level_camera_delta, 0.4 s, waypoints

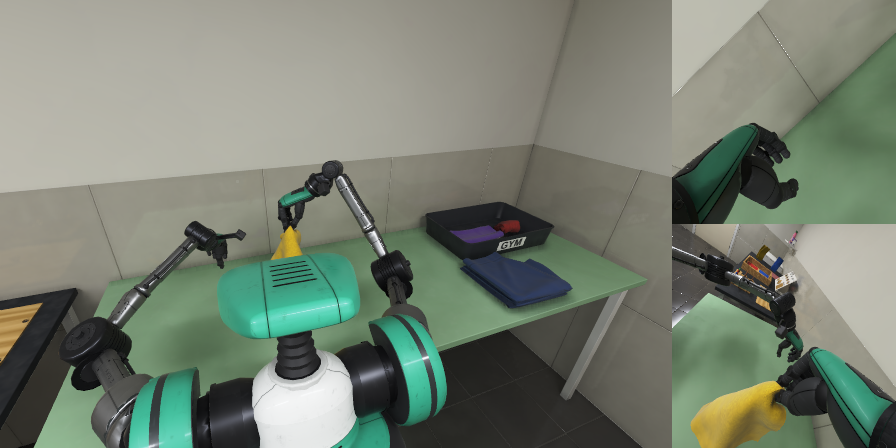R -137 434 836, -14 99 0, -99 -14 0, 0, tips 15 42 124, 22 55 127, 4 43 122, -12 47 121, -27 49 109. L -378 584 890, -4 98 17, 18 18 -97, 31, tips 15 -24 124, 21 -70 126, 4 -70 125, -13 -70 121, -27 -72 109. Base. Camera 774, 0 45 89, 100 -1 0

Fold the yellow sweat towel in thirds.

R499500500500500500500t506537479i496474488m501496498l500500500 L500500500t500500500i500500500m500499500r500500500l500501500 B498392500
